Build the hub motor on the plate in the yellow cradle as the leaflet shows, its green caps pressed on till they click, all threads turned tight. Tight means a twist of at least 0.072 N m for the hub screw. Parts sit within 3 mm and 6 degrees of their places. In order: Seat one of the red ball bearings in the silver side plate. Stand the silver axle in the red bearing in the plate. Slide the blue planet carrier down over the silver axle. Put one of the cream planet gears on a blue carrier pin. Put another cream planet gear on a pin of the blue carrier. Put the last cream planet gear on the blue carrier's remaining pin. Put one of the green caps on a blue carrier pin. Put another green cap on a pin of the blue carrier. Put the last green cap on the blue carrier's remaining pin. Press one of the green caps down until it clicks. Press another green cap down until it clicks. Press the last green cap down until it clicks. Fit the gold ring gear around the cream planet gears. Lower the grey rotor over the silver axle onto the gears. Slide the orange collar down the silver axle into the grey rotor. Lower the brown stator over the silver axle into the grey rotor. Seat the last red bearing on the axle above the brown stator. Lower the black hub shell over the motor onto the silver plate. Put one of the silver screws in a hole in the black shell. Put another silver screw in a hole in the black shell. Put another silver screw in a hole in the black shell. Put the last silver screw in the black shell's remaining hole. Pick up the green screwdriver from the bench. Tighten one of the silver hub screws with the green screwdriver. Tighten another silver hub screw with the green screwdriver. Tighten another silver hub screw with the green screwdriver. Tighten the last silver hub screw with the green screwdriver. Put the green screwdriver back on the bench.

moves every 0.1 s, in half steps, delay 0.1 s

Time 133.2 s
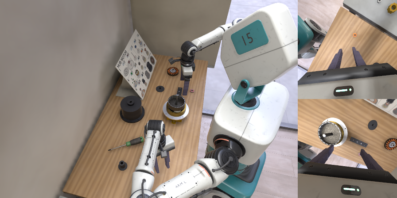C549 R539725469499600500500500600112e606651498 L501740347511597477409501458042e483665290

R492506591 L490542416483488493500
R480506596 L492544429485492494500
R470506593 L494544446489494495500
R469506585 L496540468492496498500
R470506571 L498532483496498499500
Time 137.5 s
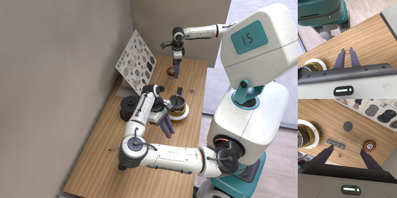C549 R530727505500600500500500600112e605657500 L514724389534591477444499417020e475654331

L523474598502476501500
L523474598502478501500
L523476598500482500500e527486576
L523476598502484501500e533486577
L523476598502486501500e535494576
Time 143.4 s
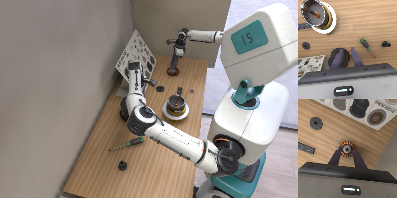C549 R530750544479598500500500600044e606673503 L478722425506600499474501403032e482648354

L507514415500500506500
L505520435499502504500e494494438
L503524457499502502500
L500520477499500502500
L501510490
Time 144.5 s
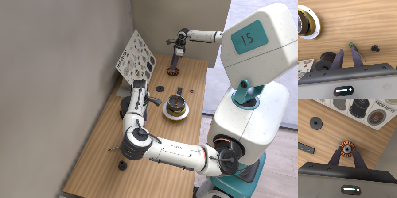C549 R530751544479598500500500600044e606673503 L479727406500600500474500403032e478646332

R498538501
R498528499
R498516499
hold
hold
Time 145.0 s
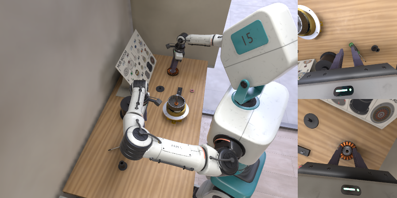C549 R529759544479598500500500600044e604676502 L479727406500600500474500403032e478646332

R502500501500500500460
R502500501500500500460
R500500500500500500460
hold
hold
R500500500500500500473
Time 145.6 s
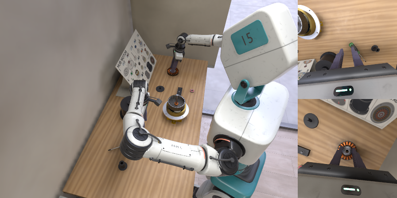C549 R529759544479598500500500600027e604676502 L479727406500600500474500403032e478646332

R500496500
R501484498
R499464496
R497442487
R499426475
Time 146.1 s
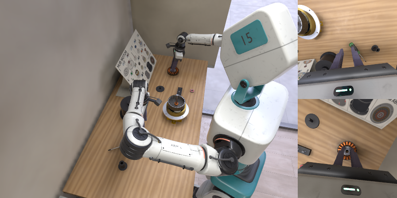C549 R529756544479598500500500600024e605675502 L479727406500600500474500403032e478646332

R500424456
R497426437
R496432422
R497438412498500499500e523466498
R499444406e522466496
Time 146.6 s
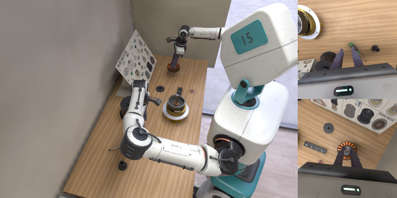C549 R528737530479598501500499600024e613666503 L479727406500600500474500403032e478646332

R497448404
R495452403
R496456401
R494458399
R494460399
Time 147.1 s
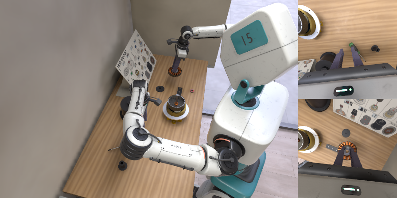C549 R527724504480598500500499600024e617658502 L479727406500600500474500403032e478646332

R496462399e484472491
R496462399e480466488
R496462399e473466486
R497464398e467466483
R496466399e464464480
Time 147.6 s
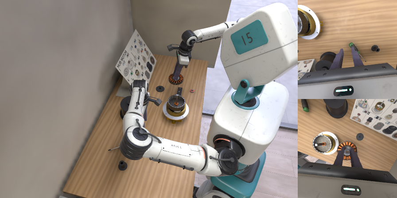C549 R526714476480598500500500600024e611651499 L479727406500600500474500403032e478646332

R496468401e461464477
R497474412e461468477
R498482425e465474478
R497494443e474482482
R498502462
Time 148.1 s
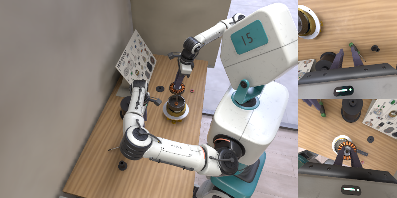C549 R525708450480598500500500600024e601641493 L479727406500600500474500403032e478646332

R501502482
hold
R500496500
hold
R500498500
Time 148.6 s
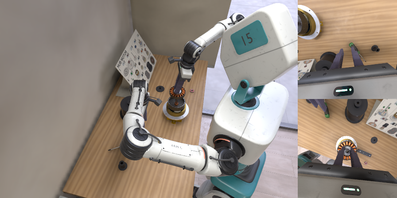C549 R524709445479598500500500600024e598640491 L479727406500600500474500403032e478646332

R502506501
R502516501
R502520501
R501520498
R501532498
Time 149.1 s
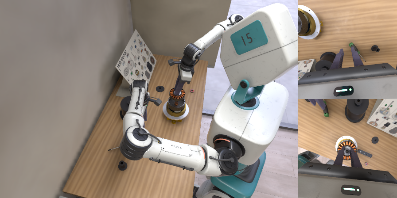C549 R525713445479598500500500600024e597642492 L479727406500600500474500403032e478646332

R502546501
R502554501
R500554500
R501542498e491512504
R501526498e494506500
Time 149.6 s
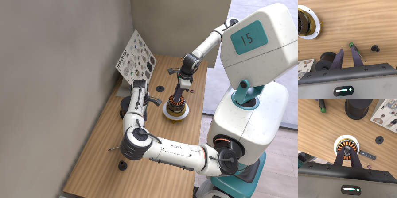C549 R525727445479598500500500600024e595647494 L479727406500600500474500403032e478646332

R502510501e498502499
R502500501
hold
hold
R500502500500500500510
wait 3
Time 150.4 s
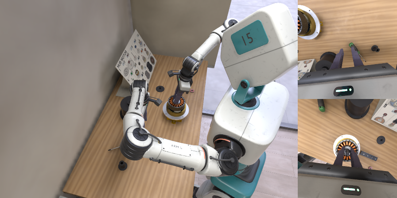C549 R525730445479598500500500600024e594648494 L479727406500600500474500403032e478646332

hold
hold
R502490501
R502472501
R504454501
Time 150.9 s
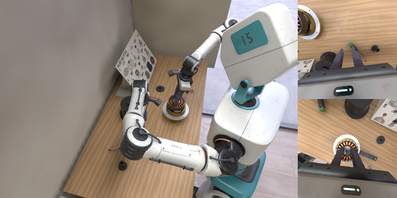C549 R525728445479598500500500600034e594648494 L479727406500600500474500403032e478646332

R507440504501500498500
R518440509499500496500
R531454515500500494500
R548476521500500492514
R561498527501500488500e548502515
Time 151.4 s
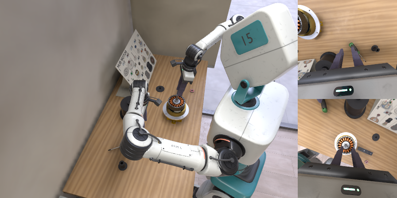C549 R530714448482598500500500600034e600644494 L479727406500600500474500403032e478646332

R569520536500500485500e550512516
R576538541500500484500
R576548550500500484500
R567552558500500484500
R556554567501500482500
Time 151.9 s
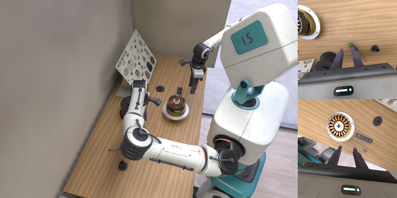C549 R550723459496600499500501600048e615649499 L479727406500600500474500403032e478646332

R543552576501500482500e529528508
R530550581501500482500
R518550586502500484500
R512554584502500486500
R507560579501500488500
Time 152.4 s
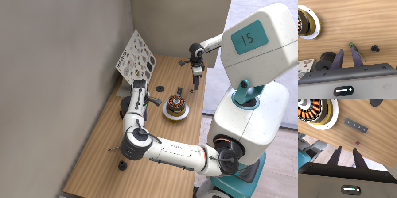C549 R560737481512599499500501600048e623658502 L479727406500600500474500403032e478646332

R505564564503500490500
R502564544502500492500
R501556527502500494500
R501544513
R499528504e492500500
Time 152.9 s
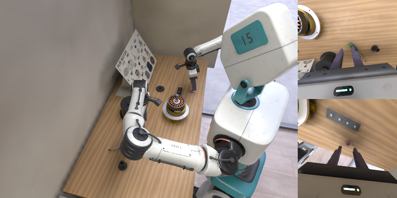C549 R561754494521598499500501600048e619665503 L479727406500600500474500403032e478646332

R500512500502500501500e496494499
R500502500e500500500
hold
hold
R498516499
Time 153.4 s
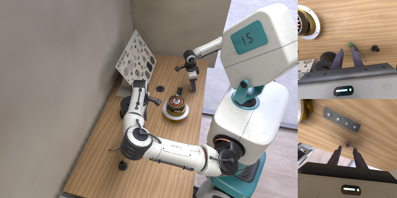C549 R561757494521598500500500600048e618665503 L479727406500600500474500403032e478646332

R498530499
R500532500
R500524500
R500512500
hold
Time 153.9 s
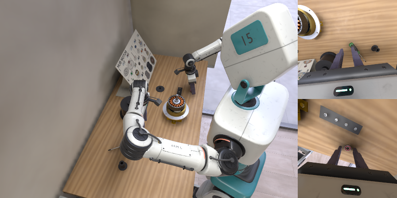C549 R561763494521598500500500600048e616668503 L479727406500600500474500403032e478646332

R500500500
R500500500500500500460
R500500500500500500460
R500500500500500500460
R500500500500500500465
hold
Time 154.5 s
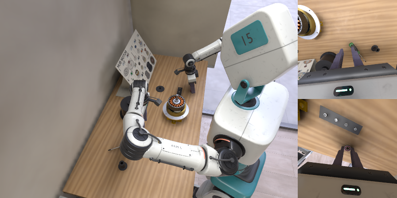C549 R561763494521598500500500600027e616668503 L479727406500600500474500403032e478646332

hold
R500492500
R500478500
R499462498
R494446490
R490436483
R484434475
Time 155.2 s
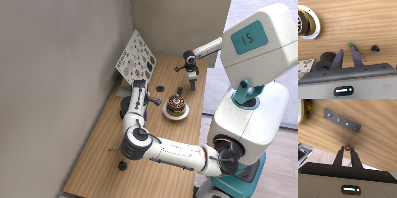C549 R560755494520598500500500600027e617665503 L479727406500600500474500403032e478646332

R475432462e477464492
R468430452
R463432444
R461438439
R458442435
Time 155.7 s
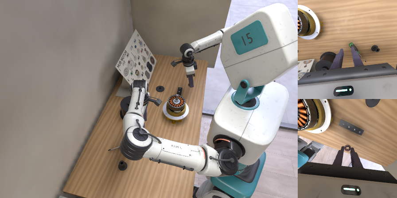C549 R553736483521598501500499600027e611656501 L479727406500600500474500403032e478646332

R454446432
R453450429e441464472
R453452429e441464467
R455454430e443470466
R456458432e444474462
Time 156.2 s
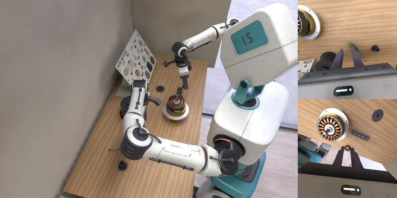C549 R540721464521598501500499600027e594647494 L479727406500600500474500403032e478646332

R457464436
R463472444
R472486457
R481500470
R488506482
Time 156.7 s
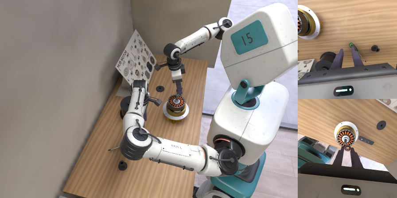C549 R530712447521598501500499600027e581642484 L479727406500600500474500403032e478646332

hold
hold
hold
hold
hold
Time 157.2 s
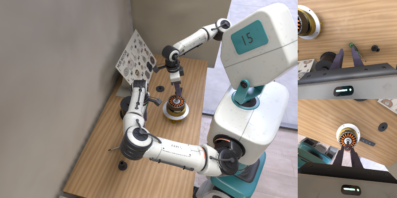C549 R528713445521598500500500600027e579642483 L479727406500600500474500403032e478646332

R501500502
hold
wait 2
R498510499
R498520499
R500522500
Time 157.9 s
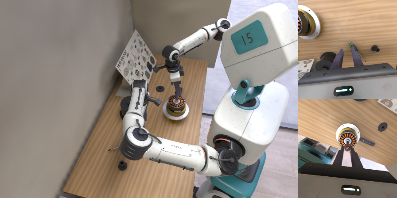C549 R528714445521598500500500600027e579643483 L479727406500600500474500403032e478646332

R500518500
R500516500
R500516500
hold
R500502500
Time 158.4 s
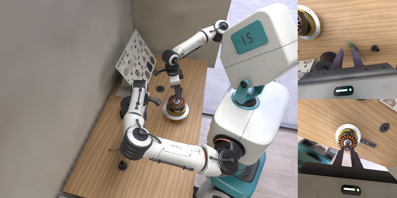C549 R528719445521598500500500600027e578645484 L479727406500600500474500403032e478646332

hold
hold
R500500500500500500512
hold
hold
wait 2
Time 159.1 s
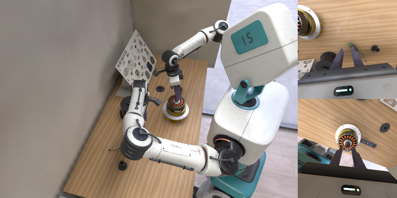C549 R528720445521598500500500600039e578645484 L479727406500600500474500403032e478646332

hold
R500496500499500502500
R498488499498500506500
R496484501501500513500
R494484500500500523500
R494486498499500525500
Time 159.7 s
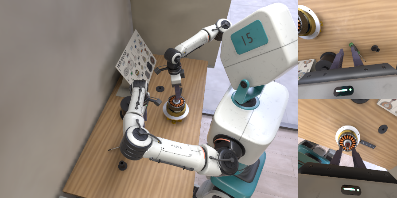C549 R527717445513599500500500600039e580644485 L479727406500600500474500403032e478646332

R496484499499500520500
R496488499499500512500
hold
hold
R499500502500500500478
hold
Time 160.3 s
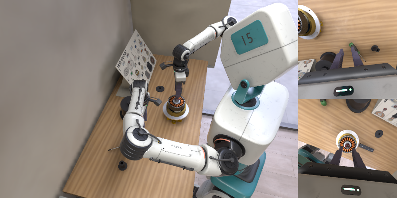C549 R526714445500600500500500600039e588642488 L479727406500600500474500403032e478646332

hold
hold
hold
hold
R500502500
R500508500
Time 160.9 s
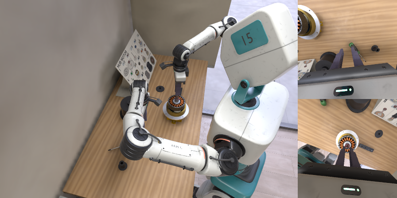C549 R526714445500600500500500600017e588642488 L479727406500600500474500403032e478646332

R500518500e498500499
R500526500
R500528500
R500530500
R500530500
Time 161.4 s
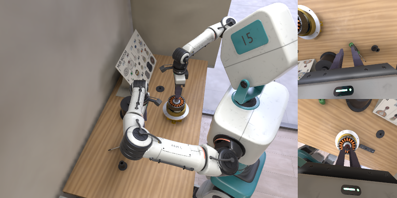C549 R526719445500600500500500600017e587643489 L479727406500600500474500403032e478646332

R500526500
R500522500
R500518500
R500516500
R500522500
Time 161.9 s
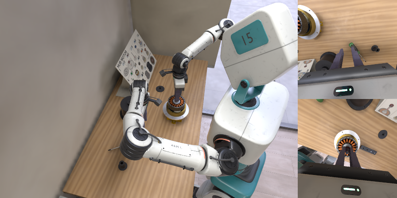C549 R526726445500600500500500600017e586646489 L479727406500600500474500403032e478646332

R502528501
R502534501
R502540501
R502542501
hold
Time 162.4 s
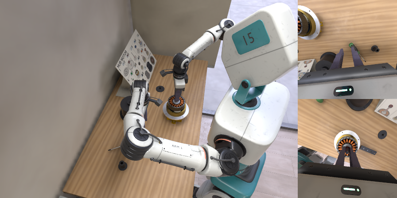C549 R526726445499600500500500600017e586646489 L480727406500600500474500403032e478646332

R502542501499500498500
hold
R502538501 L495500505498500499530
R502524501 L488500522500504500500
R502502501 L481500540501508502500
R502476501 L472500559500514506500
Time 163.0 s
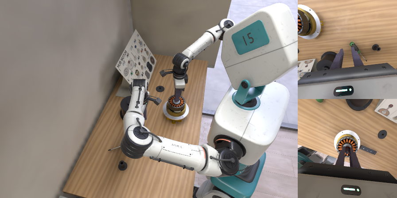C549 R526726445500600500500500600017e586646489 L478727409500600501472500404036e478646334

R500448500 L468498572502522509500
R501442502 L464496586505530512500e512506570
R500454506e514476495 L457500596507534512500e515512575
R499474525 L454504601509534513500e517522575
R502490544 L457506598509534513500
